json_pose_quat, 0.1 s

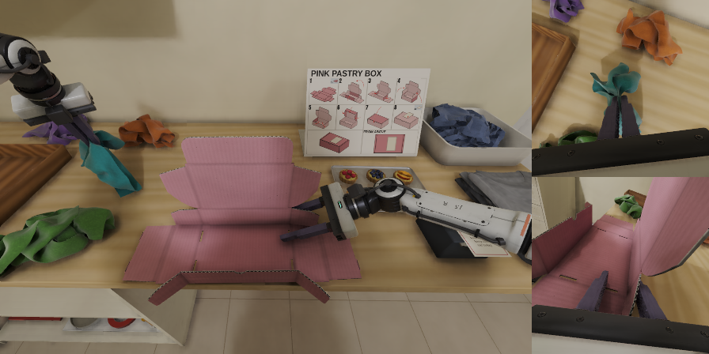R 478 -45 23, -1 88 -47, 99 9 14, 50. L 660 489 162, 34 15 -93, 51 -86 5, 6. Base. Camera 151 1 506, 73 1 -68, 1 -100 0
{"right": {"position": [0.478, -0.045, 0.023], "rotation": [0.335, -0.551, -0.657, -0.391], "gripper": 0.050}, "left": {"position": [0.660, 0.489, 0.162], "rotation": [0.026, -0.946, -0.263, -0.189], "gripper": 0.006}, "base": [0.000, 0.000, 0.000]}

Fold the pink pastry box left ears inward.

{"right": {"position": [0.472, -0.046, 0.004], "rotation": [0.324, -0.553, -0.667, -0.379]}, "left": {"position": [0.681, 0.520, 0.179], "rotation": [0.027, -0.924, -0.304, -0.230]}}
